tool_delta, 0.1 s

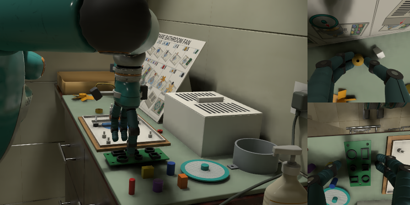R -49 297 770, -1 100 0, -35 0 94, 73, tips 0 -46 145, 12 45 147, -12 45 147. L -111 332 1322, 0 100 0, 15 0 -99, 19, tips 0 19 146, 12 -18 147, -12 -17 147. Base. Camera 362, 1 25 97, 100 -6 0

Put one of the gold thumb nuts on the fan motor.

R500500500500500500501t500500500i500500500m500500500 L500500500500500500483t500493497i500506498m500505498
